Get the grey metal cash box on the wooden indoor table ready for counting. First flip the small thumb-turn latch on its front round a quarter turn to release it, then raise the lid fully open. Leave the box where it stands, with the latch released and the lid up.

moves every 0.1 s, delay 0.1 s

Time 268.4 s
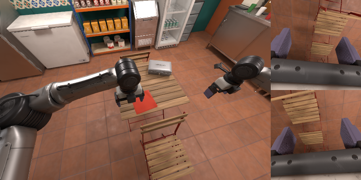C556 R610614320500600500597500526094e655577253 L497606305500600500596500526094e421571276

hold
B502500500
B508500500
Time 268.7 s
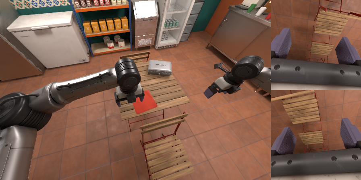C556 R610614320500600500597500526094e655577253 L497606305500600500596500526094e421571276

B517500500
B526500500
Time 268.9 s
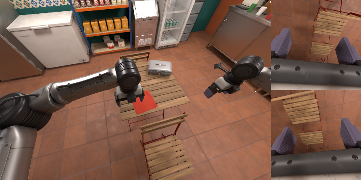C556 R610614320500600500597500526094e655576253 L497606305500600500596500526094e421571277

B535500500
B542500500
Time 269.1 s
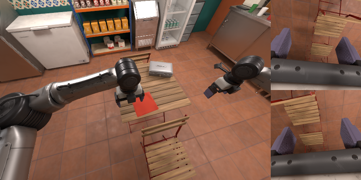C556 R610614320500600500597500526094e655577253 L497606305500600500596500526094e421571276

B549500500
B554500500
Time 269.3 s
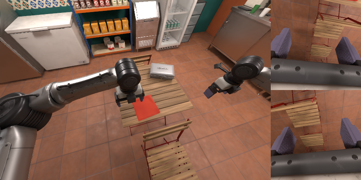C556 R610614320500600500597500526094e655577253 L497606305500600500596500526094e421571276

B560500500
B564500500
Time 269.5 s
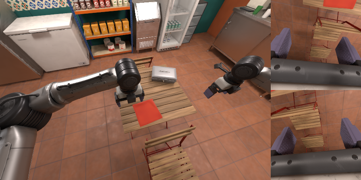C556 R610614320500600500597500526094e655577253 L497606305500600500596500526094e421571276

B567500501
B569500501
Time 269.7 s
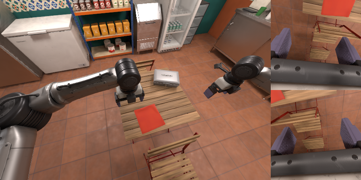C556 R610614320500600500597500526094e655577253 L497606305500600500596500526094e421571276

B571500500
B571500500
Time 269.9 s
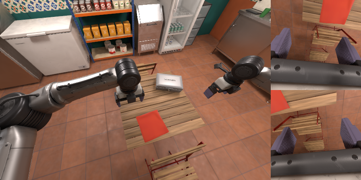C556 R610614320500600500597500526094e655577253 L497606305500600500596500526094e421571276

B570500500
B568500500
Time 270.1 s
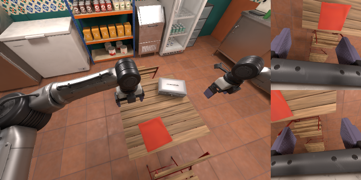C556 R610614320500600500597500526094e655577253 L497606305500600500596500526094e421571276

B565500500
B561500500
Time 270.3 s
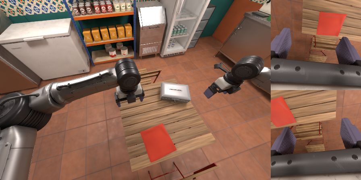C556 R610614320500600500597500526094e655577253 L497606305500600500596500526094e421571276

B556500500
B550500500
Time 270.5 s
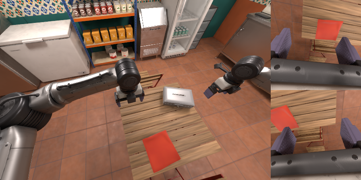C556 R610614320500600500597500526094e655577253 L497606305500600500596500526094e421571276

B543500500
B536500500
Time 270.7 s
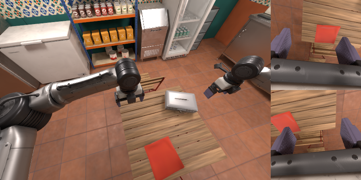C556 R610614321500600500597500526094e655577253 L497606305500600500596500526094e422571276

B528500500
B520500500
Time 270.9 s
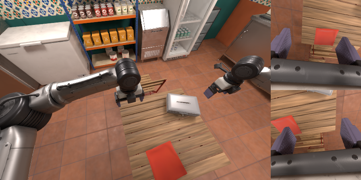C556 R610614321500600500597500526094e655577252 L497605305500600500596500526094e422571276

B512500500
hold
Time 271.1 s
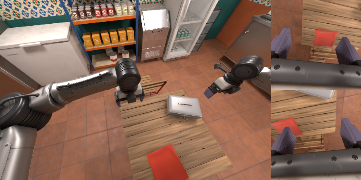C556 R610614321500600500597500526094e655577253 L497606305500600500596500526094e422571276

hold
hold
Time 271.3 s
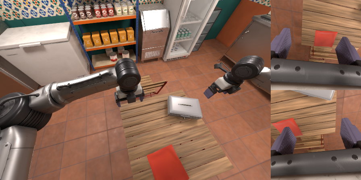C556 R610614320500600500597500526094e655577253 L497606305500600500596500526094e421571276

hold
hold
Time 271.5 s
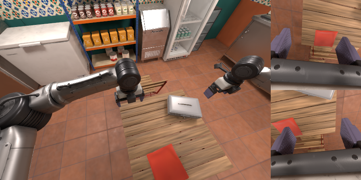C556 R610614320500600500597500526094e655577253 L497606305500600500596500526094e421571276

hold
hold
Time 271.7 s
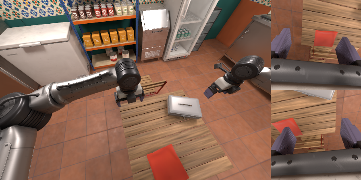C556 R610614320500600500597500526094e655577253 L497606305500600500596500526094e421571276

R502511497503496497460
R503523493507491494500
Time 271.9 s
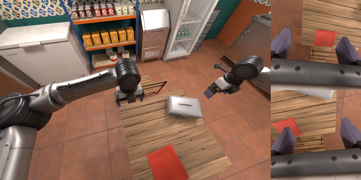C556 R611615320502600502596498528094e656575252 L497606305500600500596500526094e421571276

R505534490511487490500
R505541489513484488500
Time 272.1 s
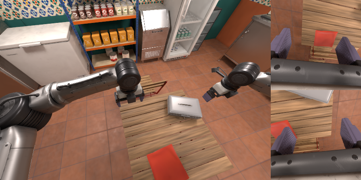C556 R612622318509599510592488536086e656566249 L497606305500600500596500526094e421571276

R503545489514482488500
R501544490515481488500
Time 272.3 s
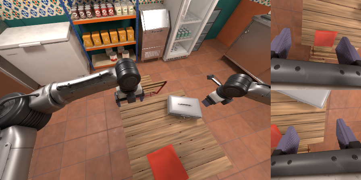C556 R613632316516596521585476546068e656561248 L497606305500600500596500526094e421571276

R499543491515481488500
R496542492514482488500
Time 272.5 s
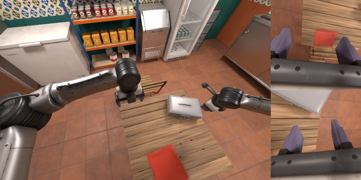C556 R613642314520592534575463555054e656562248 L497606305500600500596500526094e421571276

R493542494514482487500
R491542495515482487500
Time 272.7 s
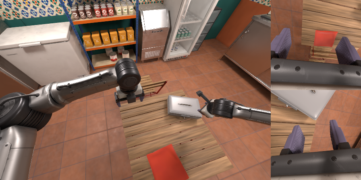C556 R611651312523586546563450560054e657569249 L497606305500600500596500526094e421571276

R490542495515482487500
R488541494515482487500
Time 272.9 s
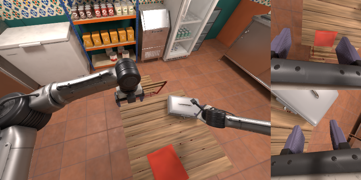C556 R609660311524578558550438561054e656579249 L497606305500600500596500526094e421571276

R485541494515482487500
R483541494514482487500
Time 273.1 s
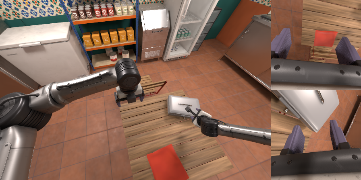C556 R606669310522568570535428560054e655590247 L497606305500600500596500526094e421571276

R483538494513484488500
R484533494512486490500
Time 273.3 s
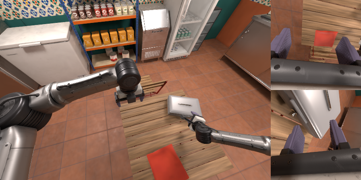C556 R602677309519559578521420556054e653601245 L497606305500600500596500526094e421571276

R487525495509489493500
R491518496506492495500
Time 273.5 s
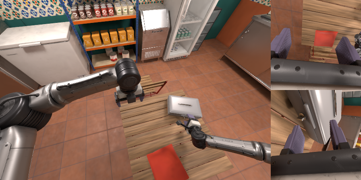C556 R599683307515553584512415551054e651608243 L497606305500600500596500526094e422571276

R495509498503496497500
hold
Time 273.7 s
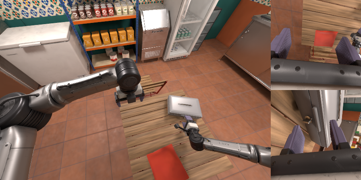C556 R598685307513550586508413549054e650611242 L497606305500600500596500526094e421571276

hold
hold
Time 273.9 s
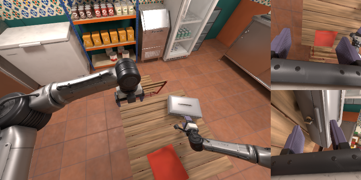C556 R598685307513550586507413549054e650611242 L497606305500600500596500526094e421571276

hold
R495500510501500500500
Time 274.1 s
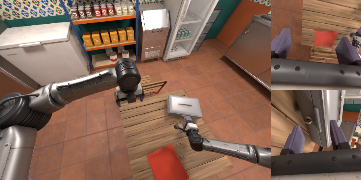C556 R598685307513550586508413550054e650611242 L497606305500600500596500526094e421571276

R491501519502499500500
R491502522503499500500
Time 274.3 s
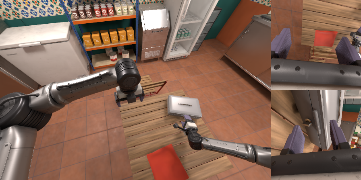C556 R596685311513549586507413548054e649614243 L497606305500600500596500526094e421571276

R495502520
R498501516
